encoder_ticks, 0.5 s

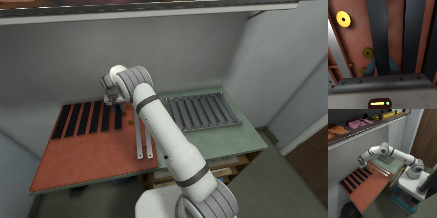R joints -26 58 67 0 55 26, 675 301 838, 0 0 -100, 1 100 0, 37. Torso joints 488. Base. Camera 2 135 1519, 67 -13 -73, -19 -98 0
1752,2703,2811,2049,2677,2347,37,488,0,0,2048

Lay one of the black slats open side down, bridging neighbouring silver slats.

1776,2620,2871,2047,2698,2323,0,488,0,0,2048
